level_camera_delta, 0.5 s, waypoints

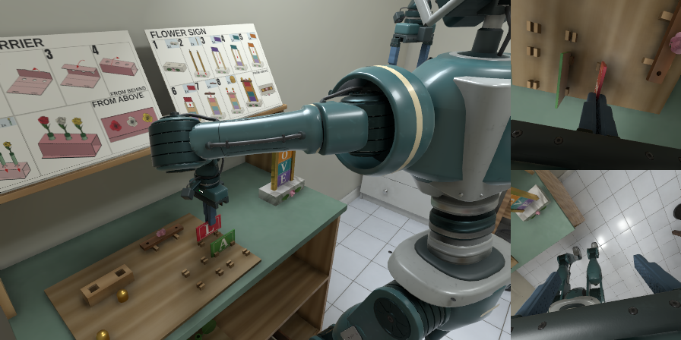R 447 174 980, 0 100 0, 89 0 45, 110. L -123 560 749, 0 100 0, -74 0 67, 3. Base. Camera 639, 0 47 88, 100 -1 0

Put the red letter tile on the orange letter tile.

R500500500 L582362595500500500497
